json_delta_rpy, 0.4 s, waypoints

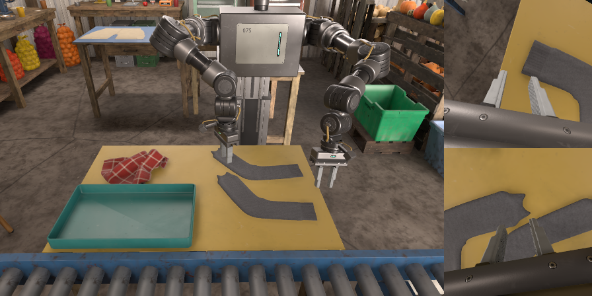R 514 -156 915, 3 2 -100, -91 -40 -4, 36. L 673 166 915, 23 -7 -97, 9 -99 9, 35. Base. Camera 1460 -196 1572, -84 2 -55, 2 100 1

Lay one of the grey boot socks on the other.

{"right": {"position": {"x": -0.1, "y": -3.3, "z": -19.1}, "rotation": {"roll": 0.0, "pitch": -0.8, "yaw": 4.5}, "grip": 0.29}, "left": {"position": {"x": 32.1, "y": -32.0, "z": -17.9}, "rotation": {"roll": 2.5, "pitch": -3.0, "yaw": -10.0}}, "base": {"forward": 0.1, "left": 0.0, "turn_left": 0.0}}
